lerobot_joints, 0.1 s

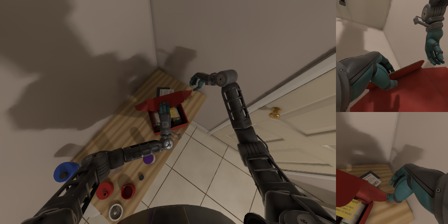R joints 28 24 -16 89 46 -71 9, 622 -194 1082, -8 34 -94, 97 23 0, 28, tips 14 26 124, 21 69 126, 4 68 125, -13 69 121. L joints 30 16 -88 83 -86 -87 117, 508 -18 1067, 98 -4 -20, -20 -6 -98, 22, tips 15 -30 124, 21 -67 124, 4 -65 125, -12 -66 121. Torso joints 623. Base. Camera 217 -4 1682, 38 -3 -93, -7 -100 0
{"right_j1.pos": 27.8, "right_j2.pos": 23.6, "right_j3.pos": -15.8, "right_j4.pos": 89.1, "right_j5.pos": 45.9, "right_j6.pos": -71.3, "right_j7.pos": 8.6, "right_grip.pos": 29, "right_thumb_x.pos": 14.4, "right_thumb_y.pos": 25.6, "right_thumb_z.pos": 124.5, "right_index_x.pos": 21.4, "right_index_y.pos": 68.7, "right_index_z.pos": 125.9, "right_middle_x.pos": 3.9, "right_middle_y.pos": 68.2, "right_middle_z.pos": 125.3, "right_ring_x.pos": -12.8, "right_ring_y.pos": 68.9, "right_ring_z.pos": 121.2, "left_j1.pos": 30.5, "left_j2.pos": 16.3, "left_j3.pos": -88.3, "left_j4.pos": 83.2, "left_j5.pos": -85.5, "left_j6.pos": -86.7, "left_j7.pos": 116.8, "left_grip.pos": 23, "left_thumb_x.pos": 14.9, "left_thumb_y.pos": -29.5, "left_thumb_z.pos": 124.1, "left_index_x.pos": 20.7, "left_index_y.pos": -67.3, "left_index_z.pos": 124.4, "left_middle_x.pos": 4.0, "left_middle_y.pos": -65.3, "left_middle_z.pos": 125.5, "left_ring_x.pos": -12.0, "left_ring_y.pos": -66.3, "left_ring_z.pos": 121.4, "t1.pos": 622.7, "forward.pos": 0.0, "left.pos": 0.0, "turn_left.pos": 0.0}

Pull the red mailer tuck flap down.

{"right_j1.pos": 27.8, "right_j2.pos": 23.6, "right_j3.pos": -15.8, "right_j4.pos": 89.1, "right_j5.pos": 45.9, "right_j6.pos": -71.3, "right_j7.pos": 8.6, "right_grip.pos": 29, "right_thumb_x.pos": 14.5, "right_thumb_y.pos": 25.4, "right_thumb_z.pos": 124.5, "right_index_x.pos": 21.4, "right_index_y.pos": 68.1, "right_index_z.pos": 125.8, "right_middle_x.pos": 4.0, "right_middle_y.pos": 68.2, "right_middle_z.pos": 125.3, "right_ring_x.pos": -12.7, "right_ring_y.pos": 68.9, "right_ring_z.pos": 121.2, "left_j1.pos": 30.5, "left_j2.pos": 16.4, "left_j3.pos": -88.2, "left_j4.pos": 83.3, "left_j5.pos": -85.4, "left_j6.pos": -86.7, "left_j7.pos": 116.8, "left_grip.pos": 19, "left_thumb_x.pos": 14.9, "left_thumb_y.pos": -30.9, "left_thumb_z.pos": 124.0, "left_index_x.pos": 20.7, "left_index_y.pos": -63.4, "left_index_z.pos": 124.9, "left_middle_x.pos": 3.9, "left_middle_y.pos": -64.2, "left_middle_z.pos": 125.3, "left_ring_x.pos": -12.0, "left_ring_y.pos": -65.2, "left_ring_z.pos": 121.0, "t1.pos": 622.6, "forward.pos": 0.0, "left.pos": 0.1, "turn_left.pos": 0.0}
